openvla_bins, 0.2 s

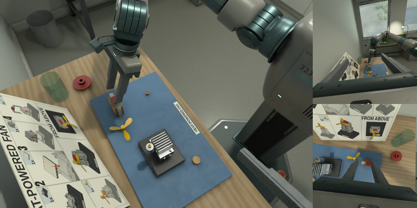R -132 -37 701, -29 65 71, -50 -73 46, 50. L 79 116 315, -58 -62 53, 81 -50 30, 128. Camera 724, 0 -52 -85

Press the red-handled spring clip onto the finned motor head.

123 130 140 126 125 129 100 128 128 128 128 128 128 255
